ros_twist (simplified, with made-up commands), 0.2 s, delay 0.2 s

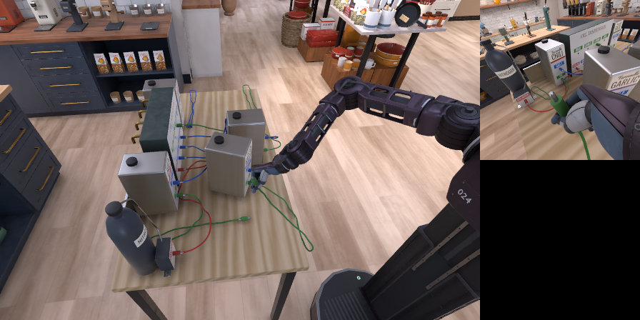R 563 -316 1141, 53 49 -69, 47 -85 -24, 0, tips 8 43 99, 16 32 100, 6 38 52, -9 36 47, -18 35 43. Base. Camera 745 189 1830, -18 -68 -71, -96 27 0

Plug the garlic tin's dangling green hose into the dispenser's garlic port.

twist: {linear: {x: 0.001, y: -0.002, z: -0.063}, angular: {x: 0.00, y: 0.00, z: 0.00}}
gripper: {position: 0.000}
thumb: {thumb_x: 0.002, thumb_y: 0.005, thumb_z: -0.005}
index: {index_x: 0.000, index_y: 0.000, index_z: 0.000}
middle: {middle_x: 0.000, middle_y: 0.000, middle_z: 0.000}
ring: {ring_x: 0.000, ring_y: 0.000, ring_z: 0.000}
little: {little_x: 0.000, little_y: 0.000, little_z: 0.000}
cmd_vel: {linear: {x: 0.000, y: 0.000}, angular: {z: 0.00}}
